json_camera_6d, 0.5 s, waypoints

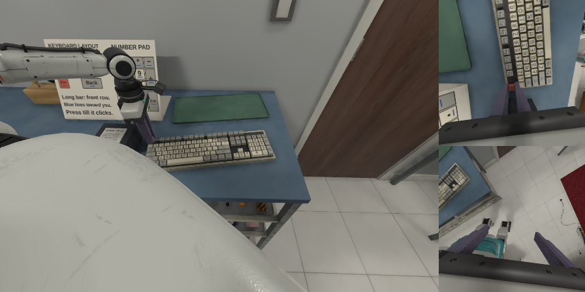R 311 67 36, 0 66 75, 75 50 -44, 128. L -245 -29 613, 0 66 75, 13 74 -66, 17. Base. Head 41 49. Camera 1336, 0 -66 -75
{"right": {"position": [0.311, 0.067, 0.036], "rotation": [0.659, -0.565, 0.496, 0.752, 0.495, -0.435], "gripper": 0.128}, "left": {"position": [-0.245, -0.029, 0.613], "rotation": [0.992, -0.094, 0.089, 0.130, 0.744, -0.656], "gripper": 0.017}, "base": [0.000, 0.000, 0.000], "head": [0.720, 0.849]}

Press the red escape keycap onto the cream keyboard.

{"right": {"position": [0.311, 0.067, 0.036], "rotation": [0.659, -0.565, 0.496, 0.752, 0.495, -0.435], "gripper": 0.128}, "left": {"position": [-0.245, -0.032, 0.612], "rotation": [0.992, -0.094, 0.088, 0.129, 0.745, -0.655], "gripper": 0.032}, "base": [0.000, 0.000, 0.000], "head": [0.720, 0.849]}
